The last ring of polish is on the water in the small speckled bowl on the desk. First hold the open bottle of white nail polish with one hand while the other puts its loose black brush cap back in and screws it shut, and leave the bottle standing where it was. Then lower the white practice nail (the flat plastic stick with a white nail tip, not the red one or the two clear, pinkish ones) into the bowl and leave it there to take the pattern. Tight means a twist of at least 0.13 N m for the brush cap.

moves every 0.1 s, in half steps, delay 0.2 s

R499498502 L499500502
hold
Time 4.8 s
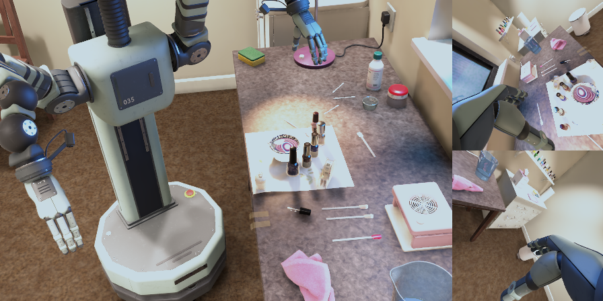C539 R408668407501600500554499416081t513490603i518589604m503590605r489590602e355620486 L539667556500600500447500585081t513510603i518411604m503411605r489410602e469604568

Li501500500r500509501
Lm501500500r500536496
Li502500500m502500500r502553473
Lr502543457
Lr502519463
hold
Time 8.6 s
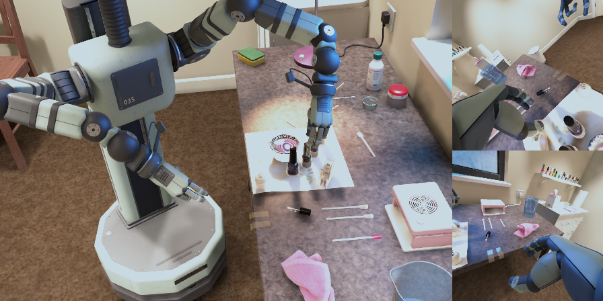C539 R467700464547579540563502422050t513508605i520571605m505571605r491534556e364638472 L536702499479598504502497600033t513484604i520438605m505438605r491466556e501631554

R563536564514496483500 L494540433498520506500
R557534558513498485500 L494536441498518506500e554622498
R550528551510498485500 L496530452498514506500e539616502
R542524548509498487500 L500522457498510503500e516600494
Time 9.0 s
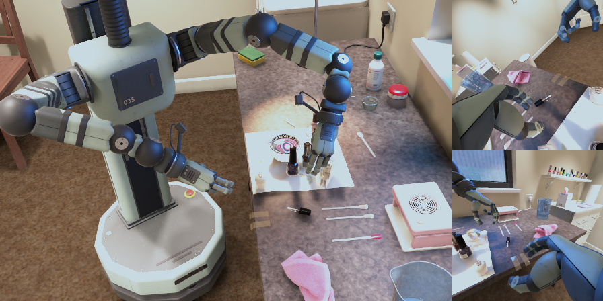C539 R482708478555568549565502424050t513508605i520571605m505571605r491534556e376646469 L535711484475596507518497598033t513484604i520438605m505438605r491466556e513653551

R542526548509498487500 L496518459498510503500
R544524546509498487500 L494518459498512503500
R536522539509498490500 L492516468498510503500
R524514526506498492500 L491510482498506503500
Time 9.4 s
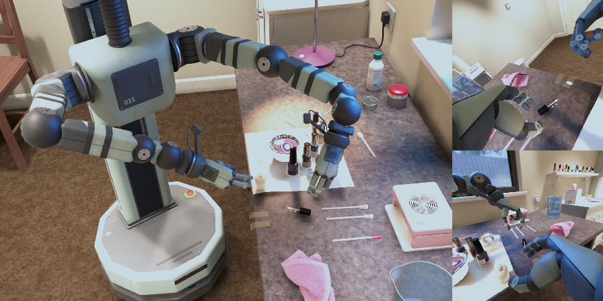C539 R494714491561557555567500426050t513508605i520571605m505571605r491534556e386655468 L536717473472596509528499596033t513484604i520437605m505438605r491466556e513672548

R510506514 L490502493499504502500
R501500506501500498500 L490500501
hold
hold
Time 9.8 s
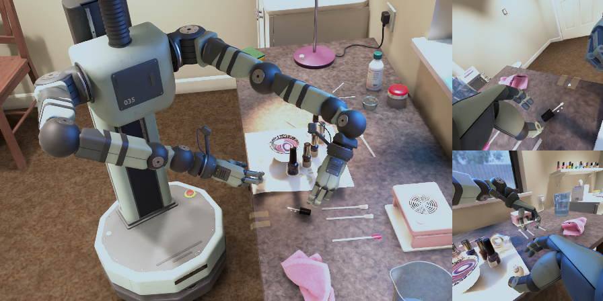C539 R498716494563553557568500426050t513508605i520571605m505571605r491534556e390659469 L535719470470595509531500595033t513484604i520437605m505438605r491466556e510676544

hold
hold
L495496504
hold
R496498499
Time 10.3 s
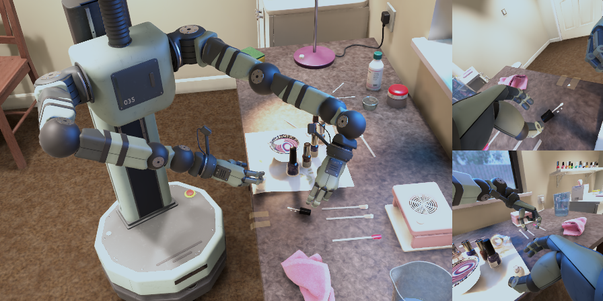C539 R498716494563553557567500426050t513508605i520571605m505571605r491534556e390659469 L535719470470595509531500595033t513484604i520437605m505438605r491466556e509676544

hold
hold
hold
R501504503t500502500i500497500m500498500 L492504504m500501500
R502512504t500504500i500498500 L488512504t500495499i500503499m500503499r500500499e504500505
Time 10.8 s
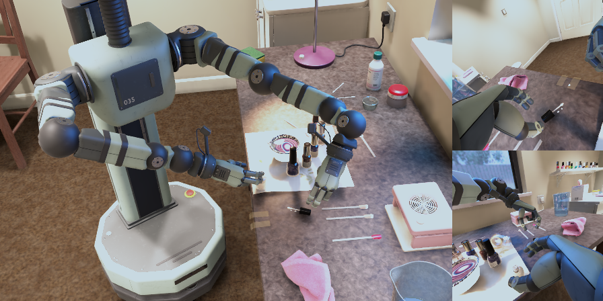C539 R497716494563553557567500426050t513508605i520571605m505571605r491534556e390659469 L535719470470595509531500595033t513484604i520437605m505438605r491466556e509676544

R506524506t500501500i500499500m500499500 L483522503500502500500t500499500i500501500m500501500e507494507
R510532507t500503500i500499500m500498500 L482530502t500497500i500502500m500502500e506496506
R510534507t499500500m500499500 L481534504500502500500t500491499i499504500m500504499r500500498e503506502
R510534509t500499500 L483532503t500499500i500501500m500501500r500500501
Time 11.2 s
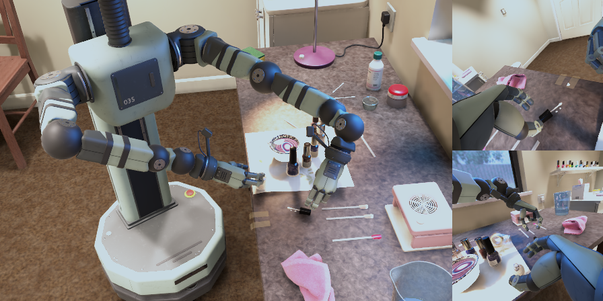C539 R499721495563553557567500426045t513511605i520569605m505569605r491534556e392663469 L533724470470595510532500595030t513482604i520439605m505439605r491466555e511674545

R509528508t500499500 L488528504501502498500t500503500i500499500m500498500r500500501
R506520506 L491522503t500505501
R502514504 L493512503
R499508504 L493506503
